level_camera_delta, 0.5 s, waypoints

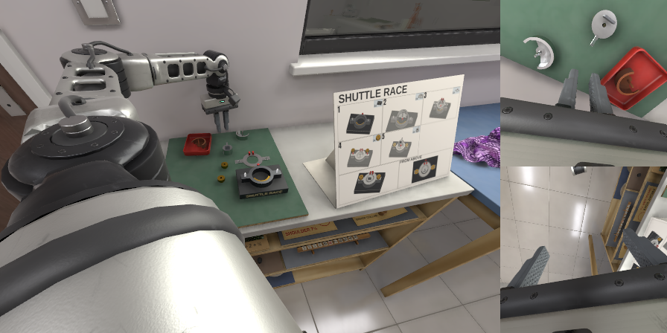R 299 77 -24, 0 100 0, -57 0 82, 110. L -100 375 583, 0 100 0, -89 -1 -46, 18. Base. Head 55 45. Camera 449, 0 70 71, 100 0 0

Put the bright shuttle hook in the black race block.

L570509525500541500500 B500500500
